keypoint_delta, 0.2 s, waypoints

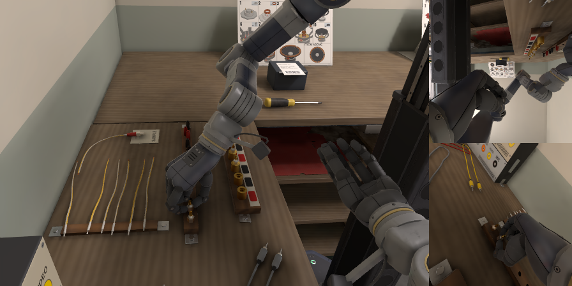R -39 479 468, -6 100 -4, -81 -8 -58, 3, tips 17 33 106, 19 59 108, 6 43 74, -10 41 66, -21 39 60. L 194 299 428, -46 -46 76, -39 -66 -64, 0, tips 15 -42 124, 22 -51 126, 4 -50 125, -12 -51 122, -27 -53 109. Base. Camera 493, 2 56 83, 100 -3 0

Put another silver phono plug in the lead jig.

R500501500496499497503499503t500500500i500497500m499500500r500500499l500500500 L500500500t500498499i499503499m500500500r500500500l500500500 B500500500
